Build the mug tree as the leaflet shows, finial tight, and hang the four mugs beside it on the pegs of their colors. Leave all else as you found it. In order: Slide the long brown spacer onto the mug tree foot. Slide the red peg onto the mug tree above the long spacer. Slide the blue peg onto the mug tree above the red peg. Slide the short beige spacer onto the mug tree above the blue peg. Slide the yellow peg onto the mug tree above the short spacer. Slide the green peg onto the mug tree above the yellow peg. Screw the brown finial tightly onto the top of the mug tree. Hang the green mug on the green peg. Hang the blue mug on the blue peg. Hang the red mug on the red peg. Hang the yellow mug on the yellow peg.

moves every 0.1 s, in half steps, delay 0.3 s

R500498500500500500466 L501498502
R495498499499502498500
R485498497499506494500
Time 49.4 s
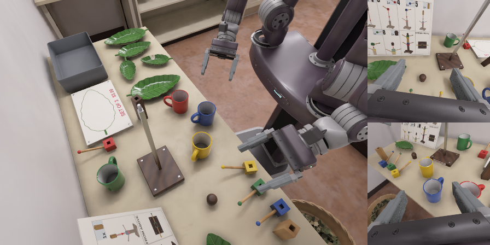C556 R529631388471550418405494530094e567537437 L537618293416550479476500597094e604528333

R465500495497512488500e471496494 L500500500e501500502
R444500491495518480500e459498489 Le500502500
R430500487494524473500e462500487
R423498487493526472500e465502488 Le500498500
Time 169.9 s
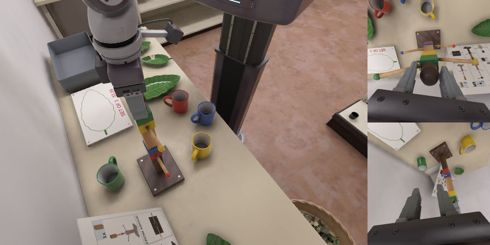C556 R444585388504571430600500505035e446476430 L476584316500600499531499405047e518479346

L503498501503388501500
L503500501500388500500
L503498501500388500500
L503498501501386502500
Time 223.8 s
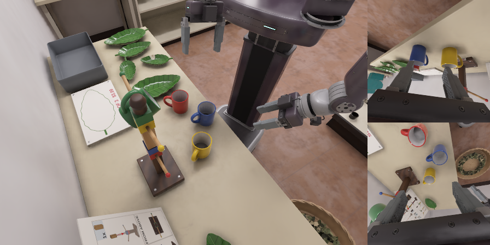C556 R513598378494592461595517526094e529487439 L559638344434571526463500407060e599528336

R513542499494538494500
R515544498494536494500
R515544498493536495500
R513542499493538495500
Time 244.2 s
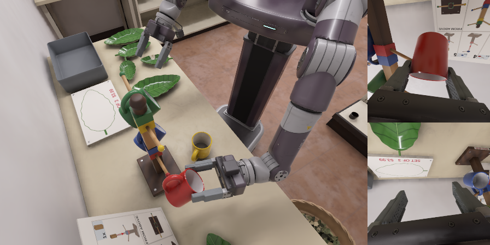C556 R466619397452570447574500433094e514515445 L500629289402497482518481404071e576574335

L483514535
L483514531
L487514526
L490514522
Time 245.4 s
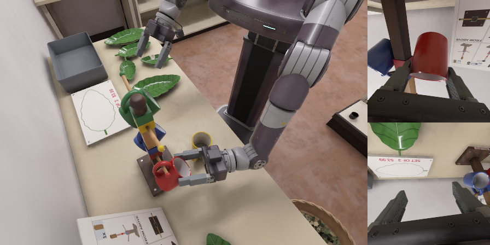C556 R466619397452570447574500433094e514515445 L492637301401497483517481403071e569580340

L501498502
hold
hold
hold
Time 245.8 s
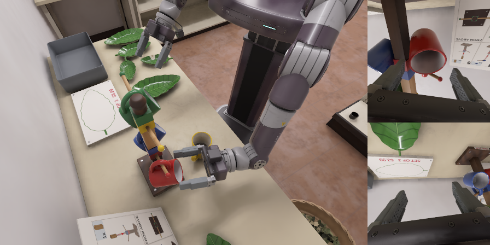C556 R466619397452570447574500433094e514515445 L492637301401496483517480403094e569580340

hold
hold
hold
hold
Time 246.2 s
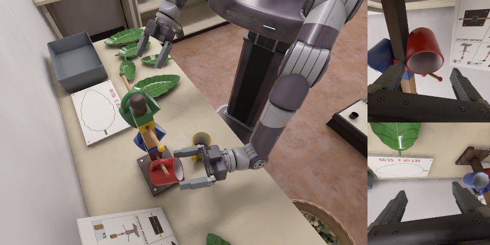C556 R466619397452570447574500433094e514515445 L492637301401497483517480403094e569580340

L510498506
L523498508
L542498508
L554500513502498499500
L553502520507492496500
L542504529511486491500
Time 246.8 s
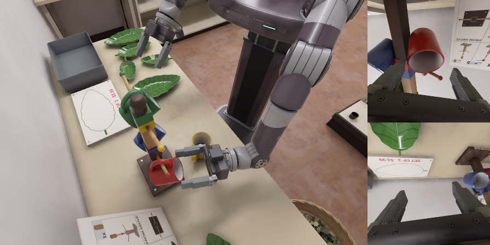C556 R466619397452570447574500433094e514515445 L495638302401497483517480403094e570579340

L527504535515480486500
L516506539518476483500
L512506544519472482500
L512508544519472482500
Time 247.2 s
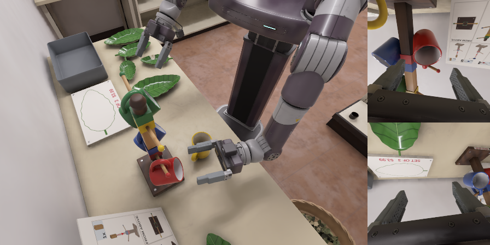C556 R466619397452570447574500433094e514515445 L505638306403501477522484404094e573573338

Re501500502 L513508543521472481500e450452534
L514510545521472481500
L514508545521472481500
L514508545522472482500
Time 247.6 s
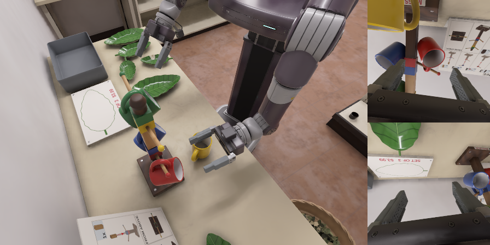C556 R466619397452570447574500433094e514515445 L508640314410517461538493408094e566562344

L515508547521470481500
L516508548521470481500
L516508548521470481500
L518508547521472481500
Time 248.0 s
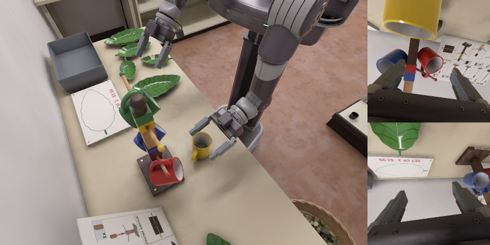C556 R466619397452570447574500433094e514515445 L511642323422536448555500417094e556552353

L518508547521472481500
L518508547521472481500
L517508546522472482500
L516506544520474483500
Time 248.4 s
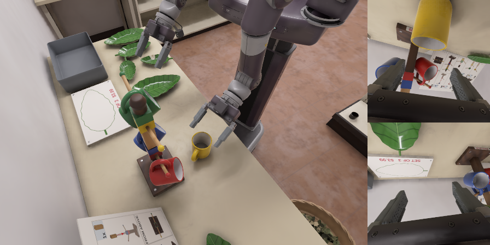C556 R466619397452570447574500433094e514515445 L515644332440554441572502430094e548544366

L511504535514480487500
L509502523508486491500
L504500511
L503498505503498498500
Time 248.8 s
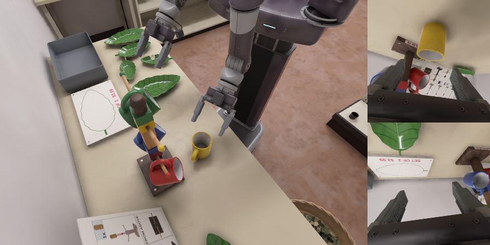C556 R466619397452570447574500433094e514515445 L518646342460569440584502446094e543537377

hold
hold
hold
hold
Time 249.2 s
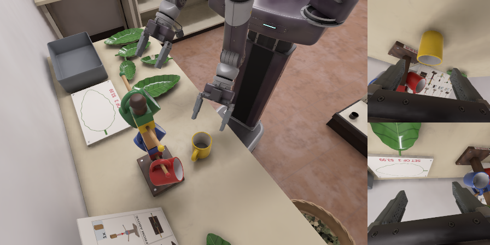C556 R466619397452570447574500433094e514515445 L519646345467573440587500451094e542535381

L497516488
L491532473
L485546462
L483548459
L484542465498500501500
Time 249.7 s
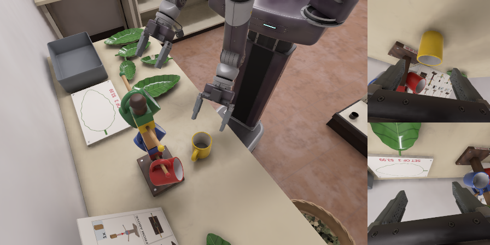C556 R466619397452570447574500433094e514515445 L519647344467573441587500451094e542536380

L488530475
L491518484
L497508490
L500504496
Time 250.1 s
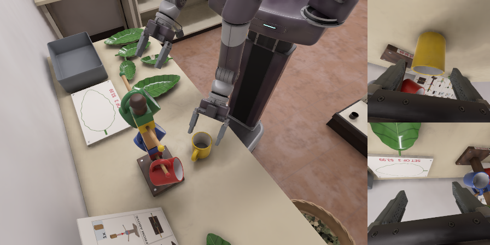C556 R466619397452570447574500433094e514515445 L515657336467573440587500451094e541546374

hold
hold
L503498501501500502460
L503498501501500502460
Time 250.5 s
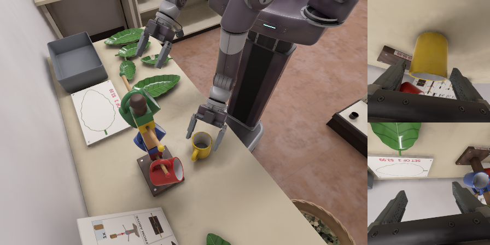C556 R466619397452570447574500433094e514515445 L514660333467573440587500451094e541549372

L503498501500500500460
L501498502500500500490
L501498502500500500490
L501498502500500500490
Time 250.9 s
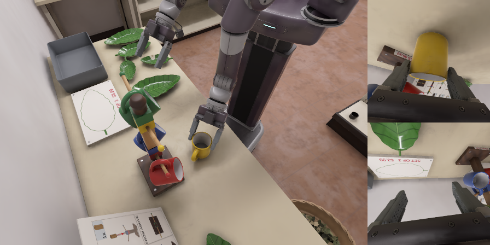C556 R466619397452570447574500433094e514515445 L514660333466573440587501451071e541549372

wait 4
L503484501
L503466498
L504444486495506503500
L506426471490512506500
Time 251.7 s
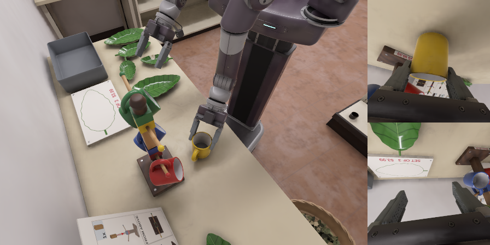C556 R466619397452570447574500433094e514515445 L513660333467573440587500451071e541549372

L509416451484520512500
L511414436479526515500
L513414430477528516500
L513414430477528516500
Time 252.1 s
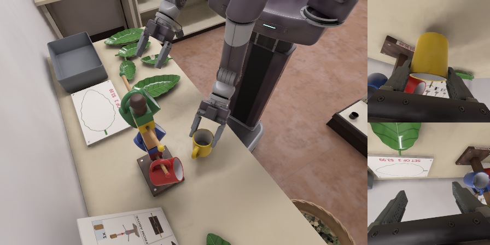C556 R466619397452570447574500433094e514515445 L514648329461569440584501446071e547538368

L513412430477528516500
L514410432475528517500
L515410434476528519500
L513412435478528518500
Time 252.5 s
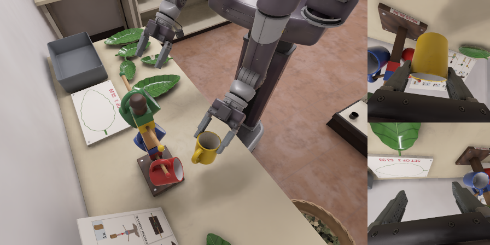C556 R466619397452570447574500433094e514515445 L516632317443556440573500431071e556531358

L513412435477530516500
L509414437477530516500
L500420444478528518500
L488430456479528519500
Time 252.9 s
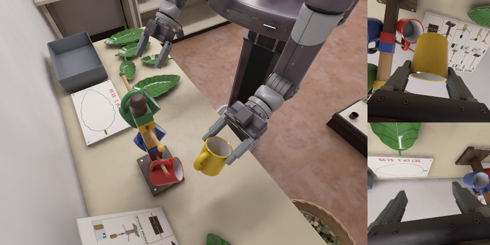C556 R466619397452570447574500433094e514515445 L518614303425539446557496418071e571525348

L470444469480528521500
L456456479482528520500
L442470492484528521500
L437478502487526521500
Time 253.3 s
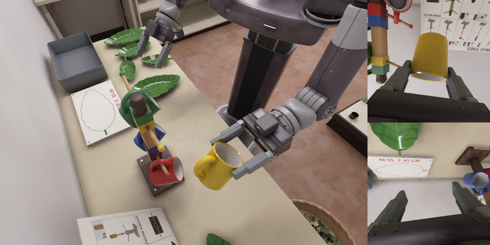C556 R466619397452570447574500433094e514515445 L518598290411521459539488409071e582524342

L448486507491520517500
L465490507493514511500
L482494506
hold
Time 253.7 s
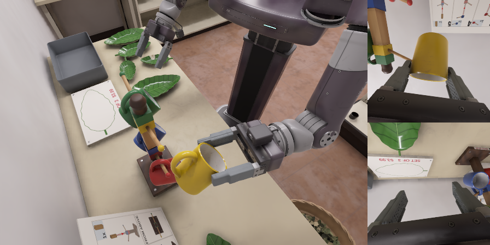C556 R466619397452570447574500433094e514515445 L505591287402502478521482404071e579535336

hold
hold
L499498503499500503500
hold
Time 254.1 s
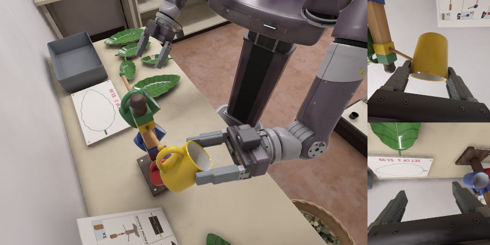C556 R466619397452570447574500433094e514515445 L502591288402499482517480404071e578537336

L498498504
L493500508501500502500
L488506516
L483512526500500504500
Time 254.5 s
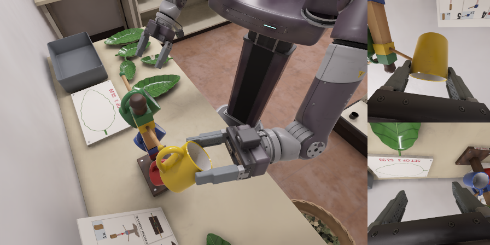C556 R466619397452570447574500433094e514515445 L502591288402498482518480404071e578538336

L480514533
L479514535501500502500
L482514536
L484514532
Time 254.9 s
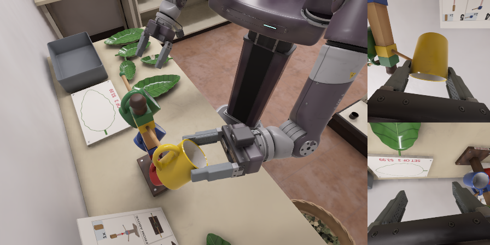C556 R466619397452570447574500433094e514515445 L499593290402497482518481403071e576539337

L487516529
L489516525
L490512519
L494508513
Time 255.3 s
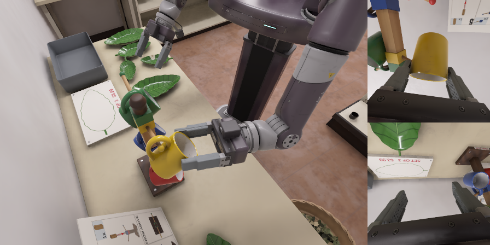C556 R466619397452570447574500433094e514515445 L495597298402496482518482403071e571541339

L496504509
hold
hold
hold
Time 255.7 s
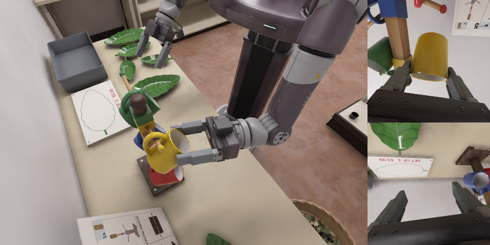C556 R466619397452570447574500433094e514515445 L493600301402496482518482403071e569543340

L503496501500500500523
hold
hold
hold
hold
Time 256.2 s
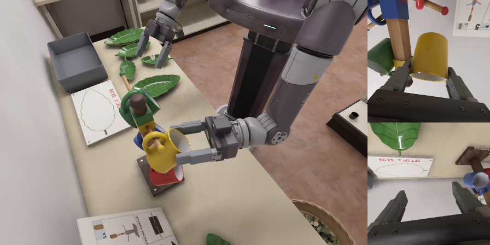C556 R466619397452570447574500433094e514515445 L493600301402497482518482403083e569542340

hold
hold
hold
hold
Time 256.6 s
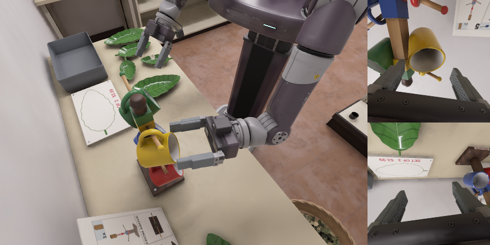C556 R466619397452570447574500433094e514515445 L493600301402497482518482403094e569542340

L509498504
L520500507
L538500510
L555500512
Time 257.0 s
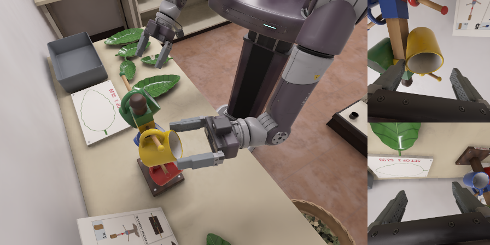C556 R466619397452570447574500433094e514515445 L493600301402497482518482403094e569542340

L567498512
L575500514
L576502516
L573502513
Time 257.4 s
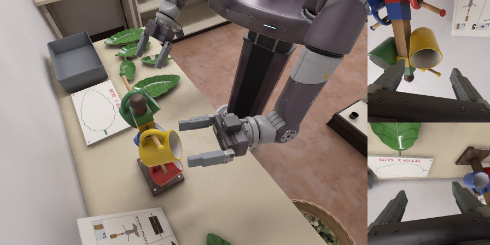C556 R466619397452570447574500433094e514515445 L502600303402497482518482403094e575540339

L555500512
L535498508
L517498506
hold
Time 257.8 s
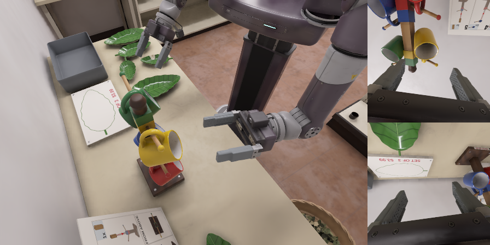C556 R466619397452570447574500433094e514515445 L515601305402497482518482403094e582538337

hold
hold
hold
L501498502
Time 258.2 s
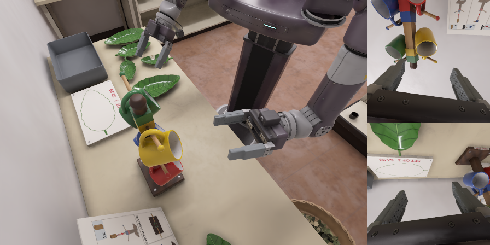C556 R466619397452570447574500433094e514515445 L520601306402497482518482403094e585538336

hold
hold
hold
hold
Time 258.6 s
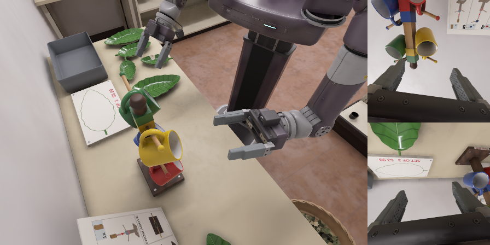C556 R466619397452570447574500433094e514515445 L520601306402496482518482403094e585538336

hold
hold
hold
hold
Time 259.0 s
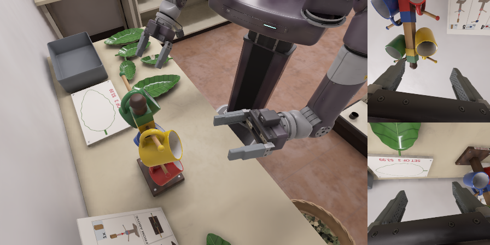C556 R466619397452570447574500433094e514515445 L520601306402496482518482403094e585538336

done
